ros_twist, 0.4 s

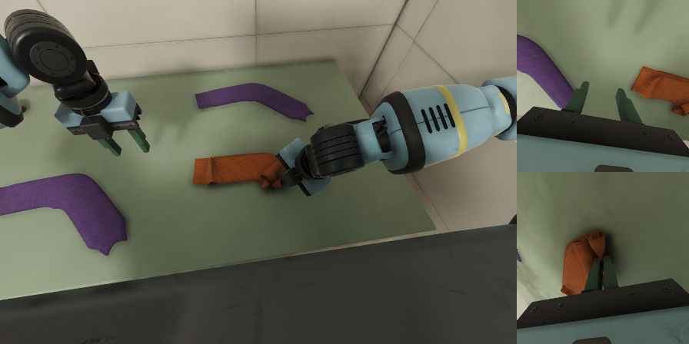R 447 -115 824, 36 22 -91, -75 -51 -42, 5. L 508 222 924, 0 -1 -100, 1 -100 1, 50. Base. Head -8 58. Camera 187 -10 1281, 52 -7 -85, -14 -99 0

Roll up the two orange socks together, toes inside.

right_twist: {linear: {x: 0.017, y: 0.013, z: 0.036}, angular: {x: -0.34, y: 0.48, z: 0.06}}
right_gripper: {position: 0.003}
left_twist: {linear: {x: 0.000, y: 0.000, z: 0.000}, angular: {x: 0.00, y: 0.00, z: 0.00}}
left_gripper: {position: 0.050}
cmd_vel: {linear: {x: 0.000, y: 0.000}, angular: {z: 0.000}}
head: {pan: 0.00, tilt: 0.00}
